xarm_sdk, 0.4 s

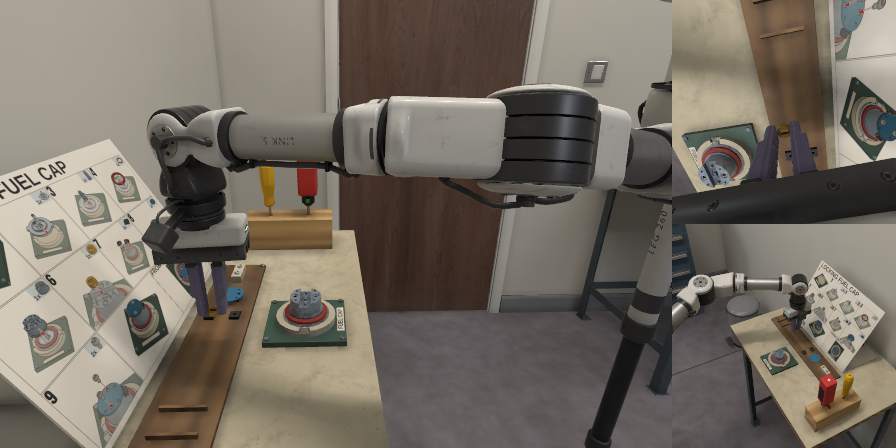R 879 109 85, -2 1 -100, 99 14 -2, 15. Camera 681 565 385, 6 -93 -37, -100 -6 -1
arm.set_servo_cartesian([878.9, 109.1, 85.3, -179.0, -0.8, 97.8])
arm.set_gripper_position(113)

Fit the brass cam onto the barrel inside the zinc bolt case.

arm.set_servo_cartesian([823.3, 70.4, 90.5, -176.9, 2.0, 52.6])
arm.set_gripper_position(90)
